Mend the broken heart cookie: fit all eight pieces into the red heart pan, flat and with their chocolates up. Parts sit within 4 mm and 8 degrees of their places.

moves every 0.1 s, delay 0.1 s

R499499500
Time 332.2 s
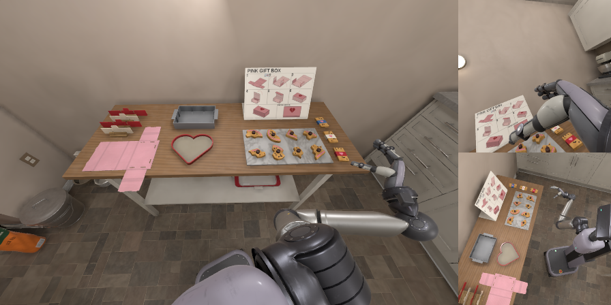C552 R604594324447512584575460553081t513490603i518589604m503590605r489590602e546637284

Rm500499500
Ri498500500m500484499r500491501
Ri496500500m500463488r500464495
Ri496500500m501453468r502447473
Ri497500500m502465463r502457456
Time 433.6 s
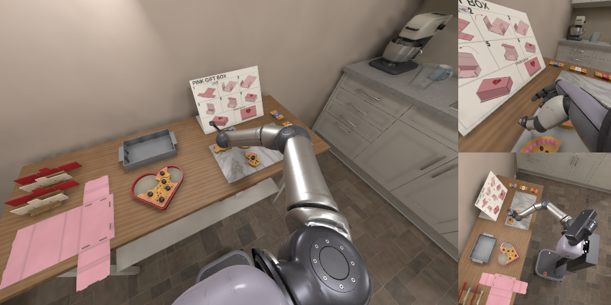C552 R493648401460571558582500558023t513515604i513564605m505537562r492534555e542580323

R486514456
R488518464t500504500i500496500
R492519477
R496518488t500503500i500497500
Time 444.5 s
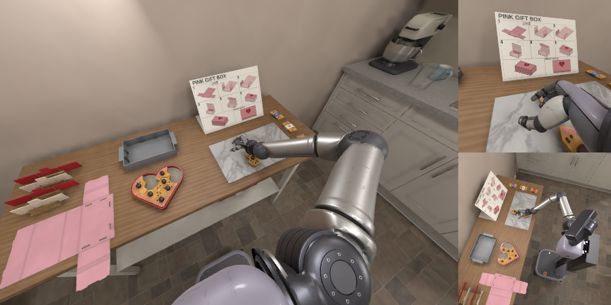C552 R505646376431570516523500597023t513515604i513564606m505536562r492534555e577571308

R554504521500515500500
R539503515500511499500
R526502510500507499500
R514501506
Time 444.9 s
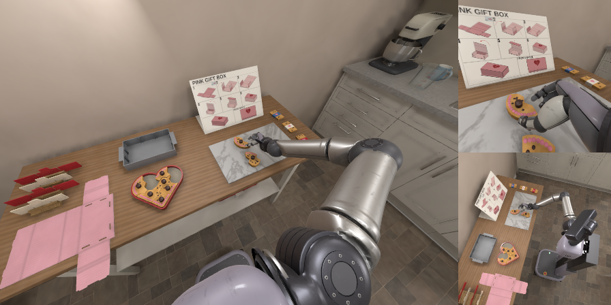C552 R524647384435570528539500592023t513515604i513564606m505536562r492534555e581573304

hold
R501499501500501500500
R499499499
R499499499
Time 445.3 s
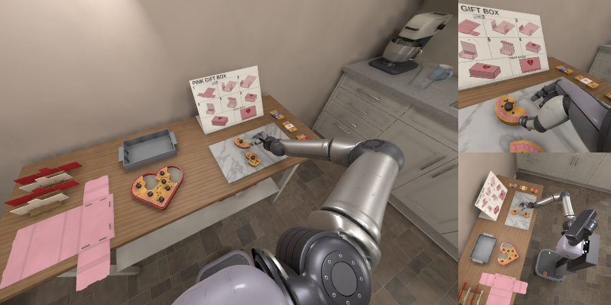C552 R528648386436571529542500591023t513515604i513564606m505536562r492534555e582573303

hold
hold
R500500489
R501502477
R502506462
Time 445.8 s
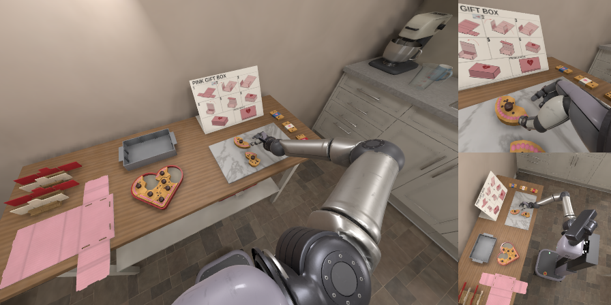C552 R528648385436571530542500591023t513515604i513564606m505536562r492534555e582573303

R502510453
R502515455
R501519463t500503500i500496500
R501520476t500505499i500495499m500500499
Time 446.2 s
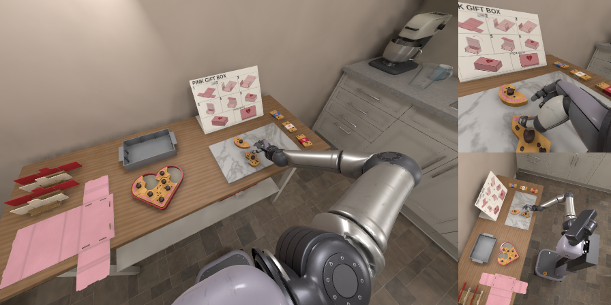C552 R529650373436571530542500591023t513515604i513564606m505536562r492534555e588576295

R500517488t500503500i500497500m500501500
R499513495t500503500i500496500m500500499
R499510499i500498500m500500501
R499506499t500504500i500495500
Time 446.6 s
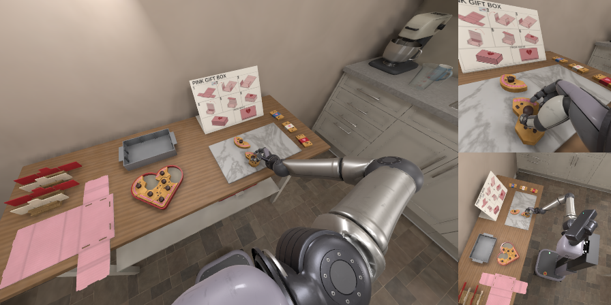C552 R529656367436571530542500591017t513519604i513560606m505537562r492534555e589578295

R499503500t500504500i500495500
Rt500504500i500495500
Rt500504500i500494500
Rt500504500i500498500
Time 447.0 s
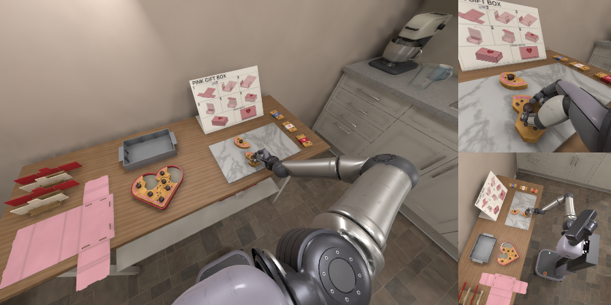C552 R529658367436571530542500591010t513523604i513554606m505537563r492534555e588577296

R499500499t500503499i500496498m500500499
Rt500507498i501492497m500500497r500500498
hold
R499497499t500507498i501492498m500500497r500500497
R499494499m500500497
R500488500r500500498
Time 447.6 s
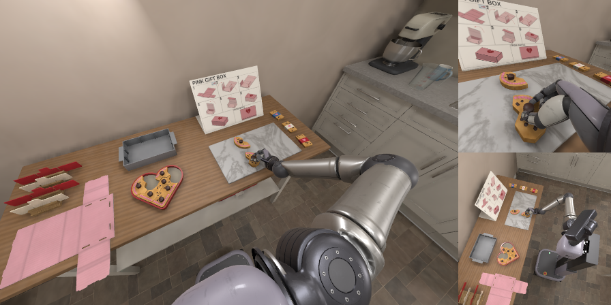C552 R529658367436571530542500591008t513524604i513553605m505537560r492534553e588577296

R499482500t500505499i501495499m500500497r500500498
R499477500t500503499i500496499r500501498
R499475499i501496499
R499478499t501504499i501495499
